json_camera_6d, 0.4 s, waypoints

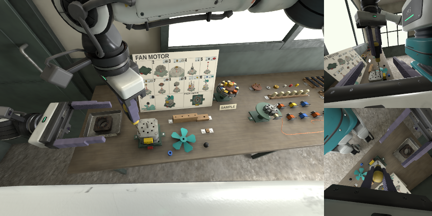R -93 18 355, -1 59 81, -67 -60 43, 29. L -182 39 362, 99 -5 11, 11 80 -59, 113. Base. Head -1 54. Camera 1353, 0 -59 -81
{"right": {"position": [-0.093, 0.018, 0.355], "rotation": [-0.740, 0.541, -0.400, -0.673, -0.600, 0.433], "gripper": 0.029}, "left": {"position": [-0.182, 0.039, 0.362], "rotation": [0.056, -0.593, -0.803, 0.108, 0.804, -0.585], "gripper": 0.113}, "base": [0.000, 0.000, 0.000], "head": [-0.017, 0.942]}

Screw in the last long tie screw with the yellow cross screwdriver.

{"right": {"position": [-0.093, 0.019, 0.356], "rotation": [-0.730, 0.550, -0.405, -0.683, -0.591, 0.429], "gripper": 0.000}, "left": {"position": [-0.183, 0.039, 0.363], "rotation": [0.056, -0.594, -0.803, 0.108, 0.803, -0.586], "gripper": 0.113}, "base": [0.000, 0.000, 0.000], "head": [-0.014, 0.928]}
